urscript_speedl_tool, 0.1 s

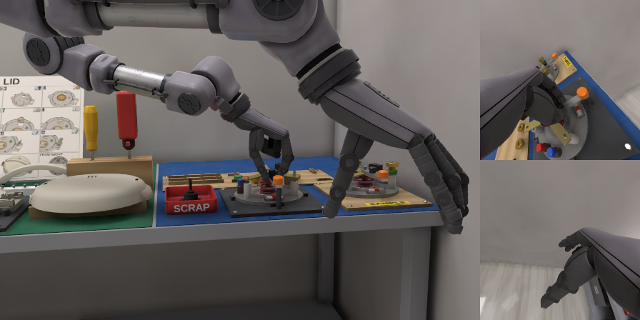R 151 140 492, 0 100 0, 95 0 -30, 96, tips 15 -12 123, 26 105 124, 5 106 125, -16 106 122, -40 102 103. L 61 195 965, 6 100 2, -98 7 -17, 8, tips 15 -35 124, 21 -58 125, 5 -58 125, -12 -43 56, -28 -40 51. Base. Camera 253, 0 17 99, 100 1 0

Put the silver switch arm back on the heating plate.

speedl(in_tool([0.000, 0.000, 0.000, 0.00, 0.00, 0.00]), a=5) # right
rq_move(0) # right
set_thumb([0.000, 0.000, 0.000]) # right
set_index([0.000, 0.000, 0.000]) # right
set_middle([0.000, 0.000, 0.000]) # right
set_ring([0.000, 0.000, 0.000]) # right
set_little([0.000, 0.000, 0.000]) # right
speedl(in_tool([-0.005, -0.015, 0.001, 0.00, 0.00, 0.00]), a=5) # left
rq_move(255) # left
set_thumb([0.000, 0.000, 0.000]) # left
set_index([0.000, 0.000, 0.000]) # left
set_middle([0.000, 0.000, 0.000]) # left
set_ring([0.000, 0.000, 0.000]) # left
set_little([0.000, 0.000, 0.000]) # left
set_base([0.000, 0.000, 0.00])
